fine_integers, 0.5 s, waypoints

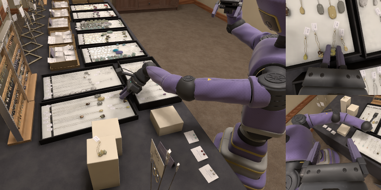R 272 -86 376, 4 90 -44, 99 -8 -8, 68. L 584 151 29, 55 33 -76, 52 -86 0, 13. Camera 216 745 614, 31 -70 -64, -90 -44 4
27198,-8588,37644,-16274,-14292,-9315,6800,58362,15121,2878,-26869,-7478,-9822,1338

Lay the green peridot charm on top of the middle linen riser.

27214,-8633,37637,-16267,-14306,-9319,6800,58529,15257,4232,-26881,-7317,-9803,25
